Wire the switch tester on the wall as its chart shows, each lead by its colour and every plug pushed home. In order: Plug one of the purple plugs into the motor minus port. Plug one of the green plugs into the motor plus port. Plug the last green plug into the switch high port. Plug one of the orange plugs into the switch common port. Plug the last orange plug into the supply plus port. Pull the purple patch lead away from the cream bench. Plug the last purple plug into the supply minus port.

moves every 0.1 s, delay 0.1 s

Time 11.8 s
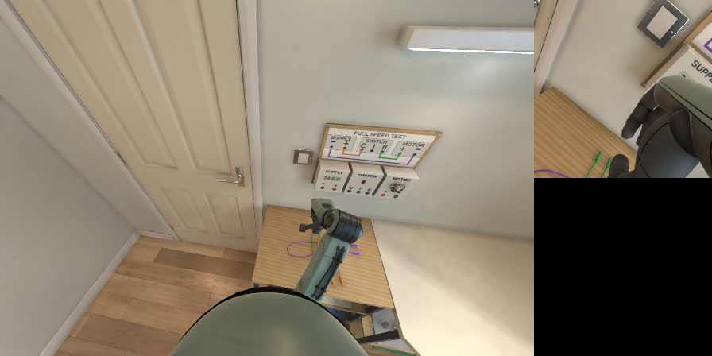C545 R552657347499599511508489599013t522532629i524575630m508552589r486549580e518667263

R559486494502502499500t500505500i500499500
R559486494502502499500t500503498i501493497m500500499r500500498
R559485495502502499500t500499500i500499500m500501500r500500499
R556486495502502499500t500501500
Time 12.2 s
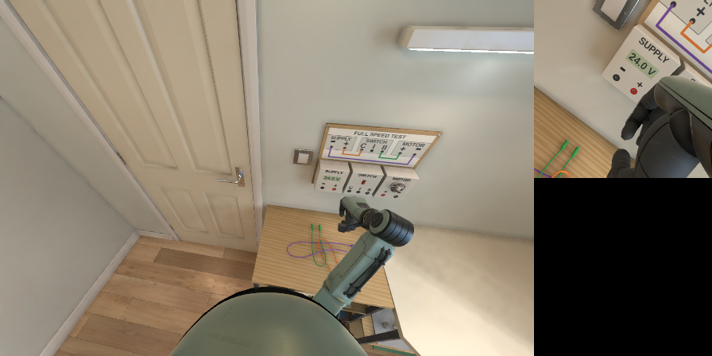C545 R578651344500599514511486598005t522537628i524571629m508552589r486549579e533662269

R551488495502501499500t500503500i500499500
R542490496502501499500t501511496i502491495m500500497r500500497
R532492497t500502500i500501500m500499500r500500501
R519495498501501500500
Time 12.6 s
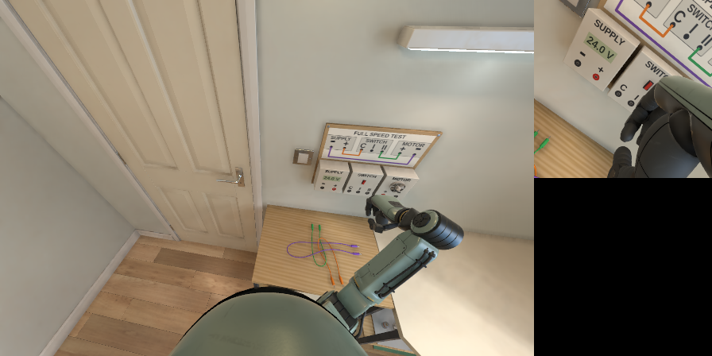C545 R599646343500599517512483598000t522542627i525567628m508553588r486549578e547656271

R507498499m500500502
R501499500
hold
hold
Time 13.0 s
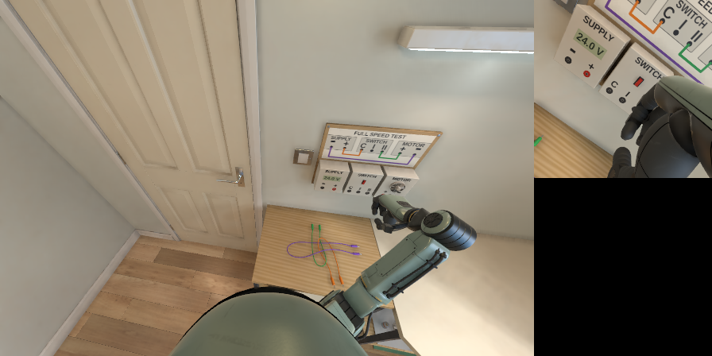C545 R603645342500598517513483598004t522540628i524573630m508552589r486549580e551654271

R499502500
R500506500e499507500
R500512500e500513500
R500517500e500518500
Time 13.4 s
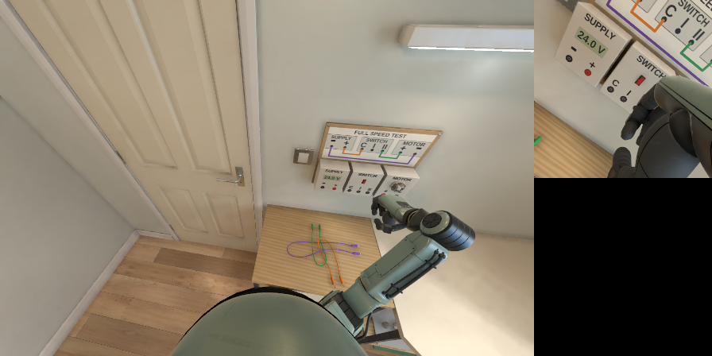C545 R603645342500598518513483598004t522540628i524573630m508553590r486549580e551653271

R500521500e499521499
R500526500e497523498
R500524500e498522499
R500521500e499521500
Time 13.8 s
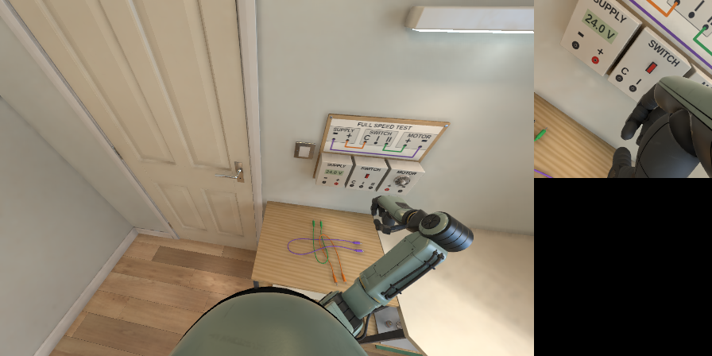C545 R603647342500598517513483598004t522540628i524573630m508553590r486549580e550653270

R500519500e500520500
R500519500e500520500
R499520500e499520500
R499519500e499520500
